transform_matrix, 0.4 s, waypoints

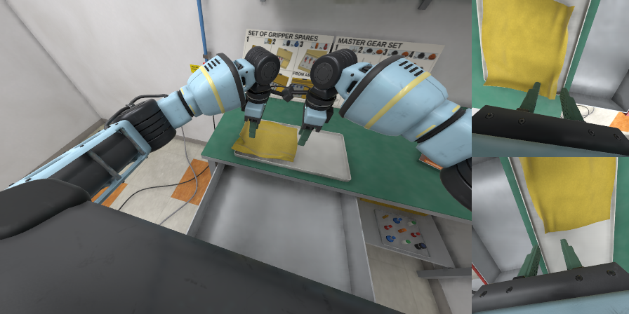R 605 -74 945, 0 0 -100, 100 0 0, 41. L 604 87 933, -1 -1 -100, -100 0 1, 40. Base. Head 17 52. Camera 185 24 1306, 59 18 -78, 30 -96 0
right matrix: 0.003 1.000 0.004 0.605 1.000 -0.003 -0.003 -0.074 -0.003 0.004 -1.000 0.945; gripper: 0.041
left matrix: -0.005 -1.000 -0.007 0.604 -1.000 0.005 -0.005 0.087 0.005 0.007 -1.000 0.933; gripper: 0.040
base: 0.000 0.000 0.000
head: 0.301 0.899

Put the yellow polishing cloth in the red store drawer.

right matrix: 0.003 1.000 0.003 0.605 1.000 -0.003 -0.002 -0.075 -0.002 0.003 -1.000 0.944
left matrix: -0.005 -1.000 -0.007 0.604 -1.000 0.005 -0.004 0.086 0.004 0.007 -1.000 0.933
base: 0.000 0.015 0.000
